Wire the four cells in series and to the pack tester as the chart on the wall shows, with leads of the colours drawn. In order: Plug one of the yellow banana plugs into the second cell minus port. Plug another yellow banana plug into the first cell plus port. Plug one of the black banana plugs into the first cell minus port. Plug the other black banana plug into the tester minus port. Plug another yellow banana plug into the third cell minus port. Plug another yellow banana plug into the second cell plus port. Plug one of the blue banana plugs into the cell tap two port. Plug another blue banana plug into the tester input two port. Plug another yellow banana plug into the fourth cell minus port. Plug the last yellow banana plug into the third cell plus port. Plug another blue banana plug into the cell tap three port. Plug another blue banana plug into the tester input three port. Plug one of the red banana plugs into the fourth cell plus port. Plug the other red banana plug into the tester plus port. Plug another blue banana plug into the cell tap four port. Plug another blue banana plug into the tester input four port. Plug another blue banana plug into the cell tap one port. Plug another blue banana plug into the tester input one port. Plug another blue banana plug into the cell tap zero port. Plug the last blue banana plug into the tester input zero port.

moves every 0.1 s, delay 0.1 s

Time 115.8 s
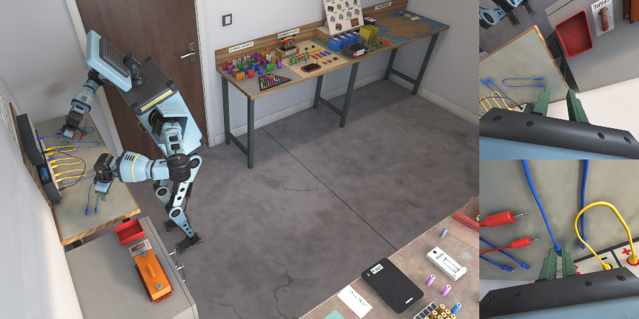C543 R211849679444582494511500401012e268772749 L336801517474596502490500401030e428753515

R494441490500490500500e503477509
R492440485500485500500
R490440482500481500500
R489441482500480500500
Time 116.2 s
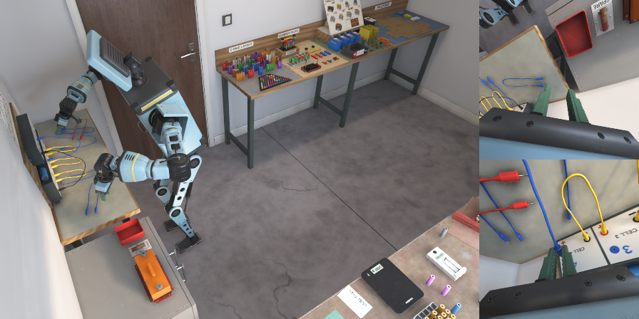C543 R209827675445582486524500403012e269765751 L337801517474596502490500401030e428753515

R489440482500482500500
R489439482500485500500
R488440485500490500500e492483489
R487441488e489481483
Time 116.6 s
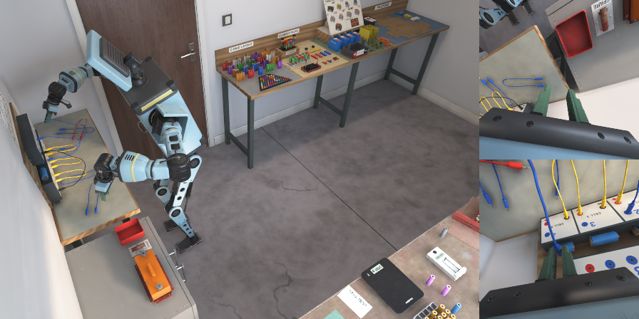C543 R204801667450582472549500413012e268759750 L337801517474596502490500401030e428753515

R486440489500499500500e489481481
R486440490
R488440492
R490441494
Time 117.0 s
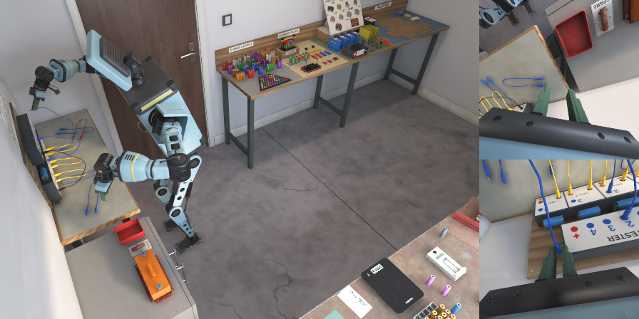C543 R198772662452582470552499415012e262749740 L336801517474596502490500401030e428753515

R493440499
R495441505e497474483
R496444511e500474487
R496453513e501477489
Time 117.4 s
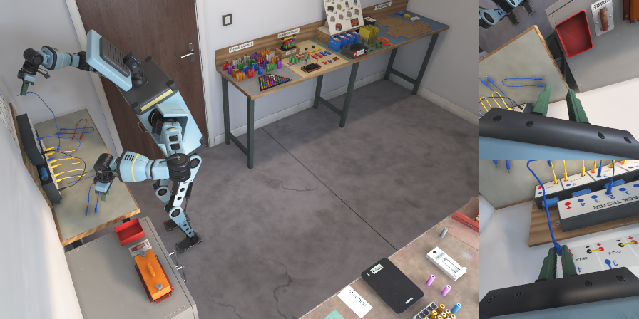C543 R195746663452582470552499415012e261739732 L336801517474597502490500401030e428753515

R496476514
R496504514
R495531514
R496547513
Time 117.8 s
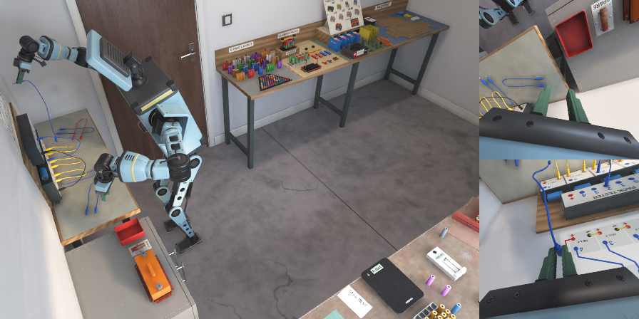C543 R194740669452582470552500415012e262739735 L337801517474596502490500401030e428753515

R500557510
R504559505
R511560496e508519519
R517560487
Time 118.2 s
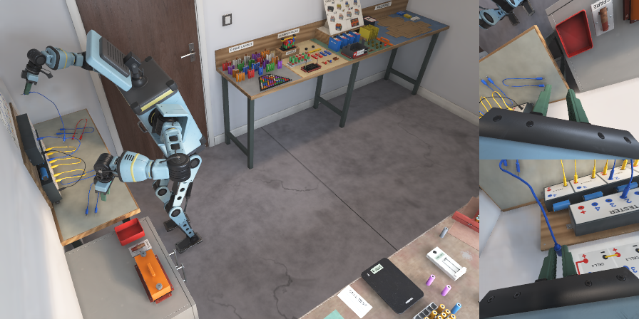C543 R194761672451582470552500414012e264748743 L336801518474596502490500401030e428753515

R522560481
R524561479
R525561478
R524560478
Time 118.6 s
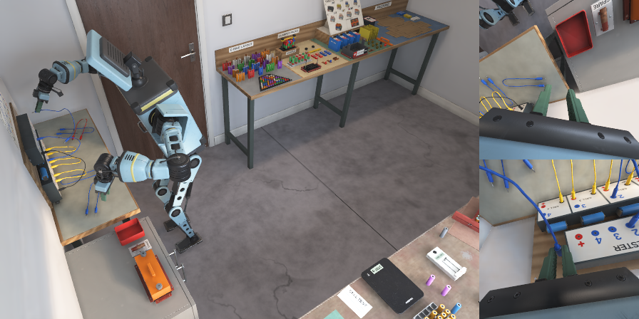C543 R202787665451582470552500414012e266755747 L337801517474596502490500401030e428753515

R524560478e495514492
R523557480
R519548483
R513539486
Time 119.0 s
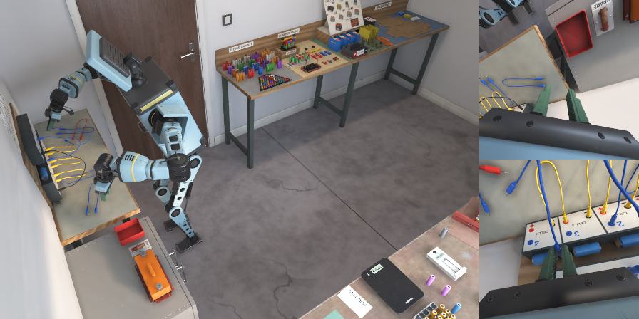C543 R212812656452582470552500415012e264762744 L336801517474597502490500401030e428753515

R499532486
R486527486
R483519488
R488513492
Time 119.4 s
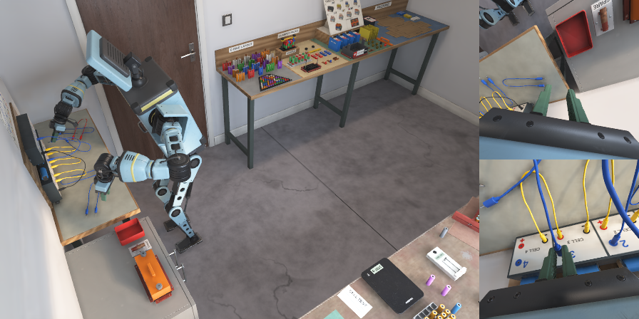C543 R213827650452582470552500415012e261768738 L337801517474596502490500401030e428753515

R495506496
hold
hold
hold
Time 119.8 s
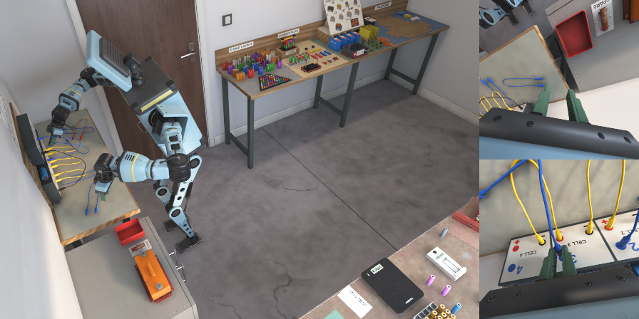C543 R209831647452582470552500415012e260770735 L337801517474596502490500401030e428753515

R496500497501500500500
R494501495
R494502495e497497492
R495502497e498497495
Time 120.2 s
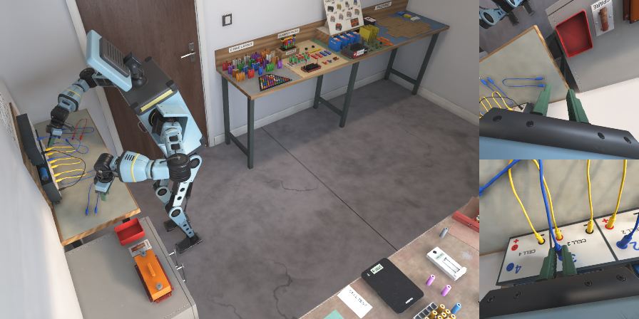C543 R208831646452583471552500415012e259770733 L337801517474596502490500401030e428753515

R496501498
R498502499
R497500498
R495499497
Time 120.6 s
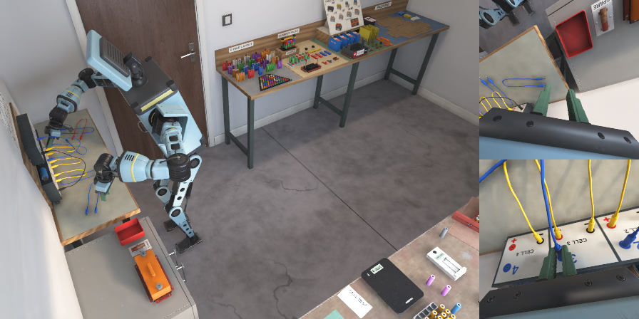C543 R206832645452583471552500415012e259769732 L336801517474596502490500401030e428753515

R491500494
R487499492500500501500
R486500492
R487500492
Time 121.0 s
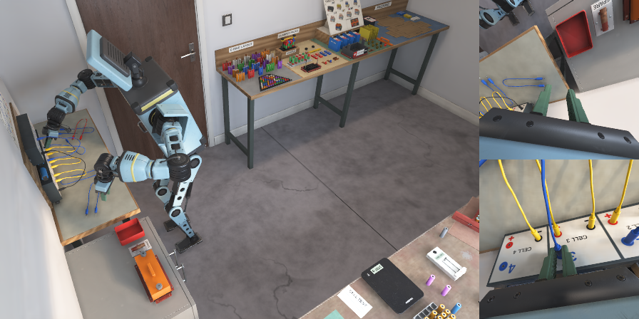C543 R204831644452583471552501415012e258770729 L337801518474596502490500401030e428753515

R488499493499500502500
R489499494
R494499497
R498499500499500501500
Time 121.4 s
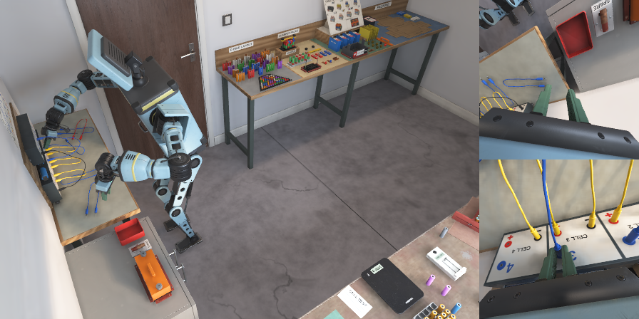C543 R203832643453584472552501415012e257770727 L337801518474596502490500401030e428753515

R499499500
hold
hold
R499499499499500501512
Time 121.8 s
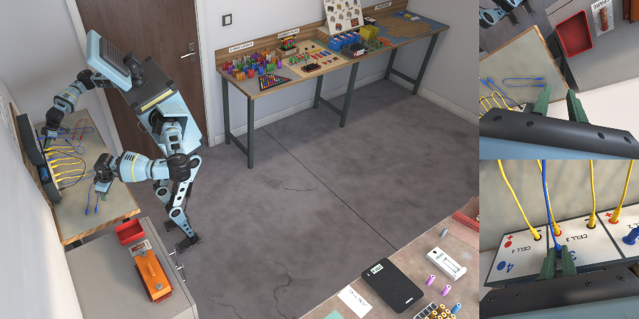C543 R203832643453583472552501415012e258770728 L337801517474596502490500401030e428753515

hold
hold
hold
R504495503500501500500
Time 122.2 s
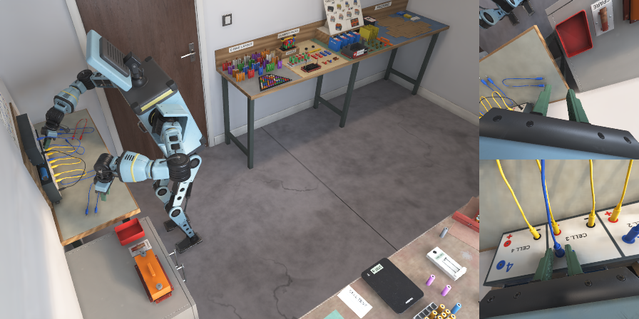C543 R203831643452583471552500415024e258770729 L336801517474596502490500401030e428753515

R510486508500502500500
R514484516500510500500
R515492525500524501500
R514502531500536501507e500501501
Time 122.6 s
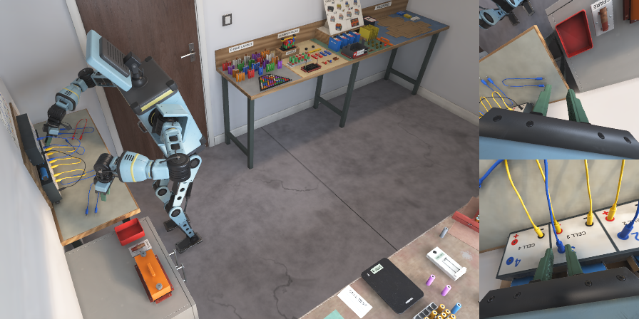C543 R207826648449583476543500410024e259769733 L337801517474596502490500401030e428753515

R512507533500542500500e498503494
R511509534500544500500e497507489
R512511534500545501500e497509487
R513513532501543501500
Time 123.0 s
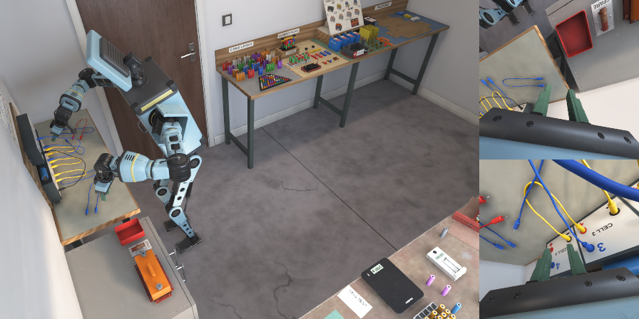C543 R212829660444583505491500400031e259770732 L336801517474596502490500401030e428753515

R512511529501539500500
R511510525500534500500
R509507519500526500500
R507504512501517500500
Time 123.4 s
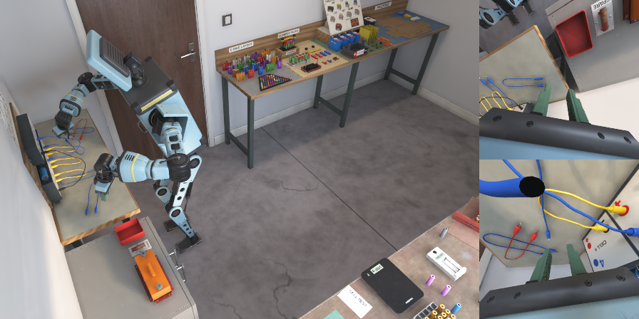C543 R218834674457582537434500425031e258775727 L336801517474596502490500401030e428753515

hold
R501501501500502500500
hold
hold
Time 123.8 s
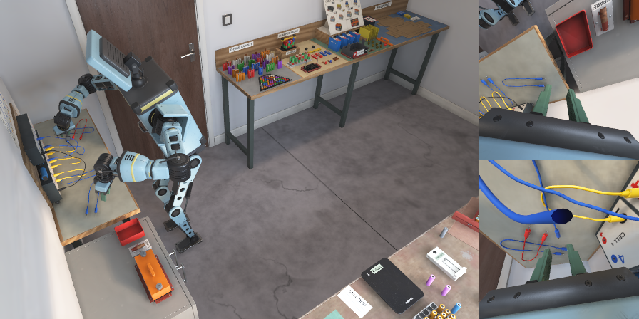C543 R219835676461582542426500432031e258776726 L336801517474596502490500401030e428753515

R494509506
R489519512e502502505
R486527517e503504507
R485529518499501500500e504506507
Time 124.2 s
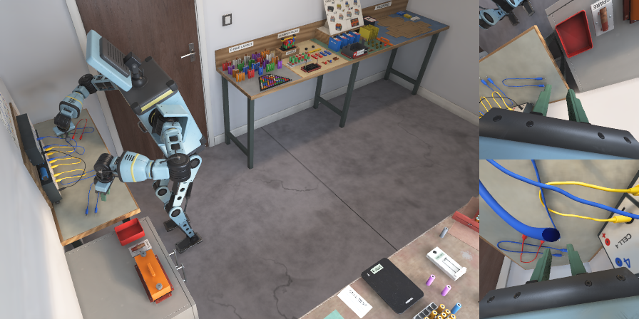C543 R217839678462582543426500432031e259777727 L337801517474596502490500401030e428753515

R487530516
R489527512499500500500
R494523506
R498517502
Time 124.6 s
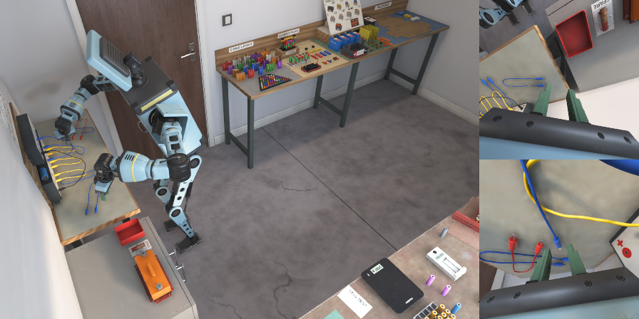C543 R211852686462582542426500433031e260781729 L337801517474596502490500401030e428753515

R501510500
hold
hold
R500503501500500500470
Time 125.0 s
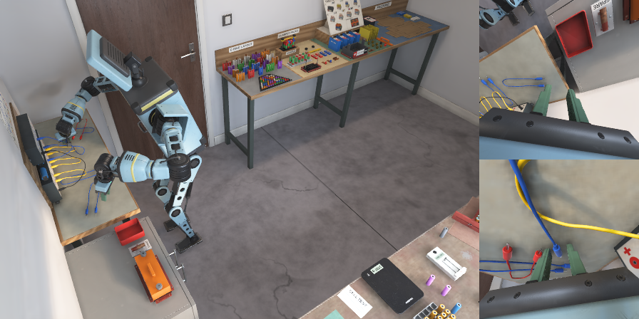C543 R211855686462582542426499433030e260782728 L337801517474596502490500401030e428753515

hold
hold
hold
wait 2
R500490501
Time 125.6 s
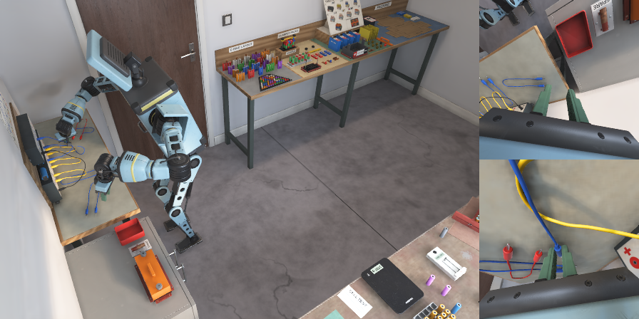C543 R211855686462582542426499433012e260782728 L337801517474596502490500401030e428753515

R500475501
R499459498500498500500e498481508
R502451492500496500500e497478506
R504447482500490500500e496479503
